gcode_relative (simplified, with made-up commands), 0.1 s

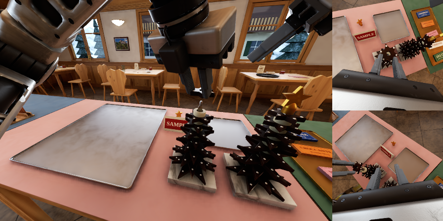R 463 -133 1130, 37 52 -77, 81 -58 0, 38. L 366 1 1066, 47 -28 -84, -52 -85 0, 28. Base. Camera 130 19 1132, 87 19 -45, 21 -98 0

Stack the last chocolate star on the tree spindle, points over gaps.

T2 G91 G1 X0.7 Y-0.4 Z-0.4 A0.1 B0.0 C0.2 S17.8
